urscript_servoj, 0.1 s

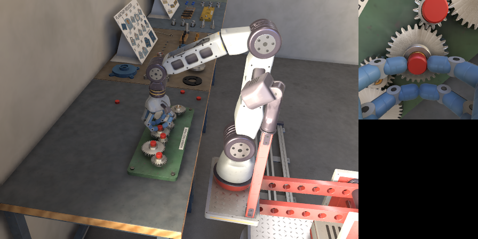R joints -4 -9 126 0 62 -38, 647 25 51, 0 0 -100, 74 67 0, 20, tips 18 -19 131, 18 17 131, -18 8 130, -18 -7 130. Torso joints 185. Base. Camera 403 1109 826, 12 -82 -55, -99 -17 3
servoj([-0.0764, -0.1496, 2.2007, -0.0009, 1.0893, -0.6613])
rq_move(215)
set_thumb([0.018, -0.019, 0.131])
set_index([0.018, 0.017, 0.131])
set_middle([-0.018, 0.008, 0.130])
set_ring([-0.018, -0.007, 0.130])
set_torso([0.185])
set_base([0.000, 0.000, 0.0000])

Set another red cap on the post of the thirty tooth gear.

rq_move(201)
set_thumb([0.018, -0.024, 0.131])
set_index([0.018, 0.022, 0.131])
set_middle([-0.018, 0.014, 0.130])
set_ring([-0.018, -0.013, 0.130])
